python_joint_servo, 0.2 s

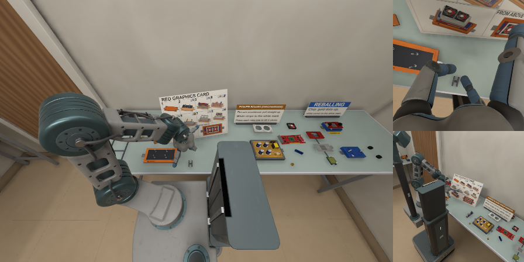R joints 17 127 4 135 -13 27 74, -6 -300 114, -7 -30 -95, -87 48 -9, 21, tips 0 -20 158, 124 0 138, 0 20 158, -124 0 138. Torso joints 581. Base. Head -90 52. Camera -60 88 746, 0 -62 -79, -100 0 0
arm.servo_j([0.304, 2.209, 0.066, 2.354, -0.233, 0.470, 1.283])
arm.gripper.move(0.021)
arm.move_thumb(0.000, -0.020, 0.158)
arm.move_index(0.124, 0.000, 0.138)
arm.move_middle(0.000, 0.020, 0.158)
arm.move_ring(-0.124, 0.000, 0.138)
torso.move(0.581)
base.move(0.000, 0.000, 0.000)
head.move(-1.571, 0.907)

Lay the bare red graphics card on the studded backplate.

arm.servo_j([0.357, 2.292, 0.106, 2.312, -0.266, 0.390, 1.164])
arm.gripper.move(0.014)
arm.move_thumb(0.000, -0.018, 0.158)
arm.move_index(0.124, 0.000, 0.137)
arm.move_middle(0.000, 0.017, 0.157)
arm.move_ring(-0.124, 0.000, 0.137)
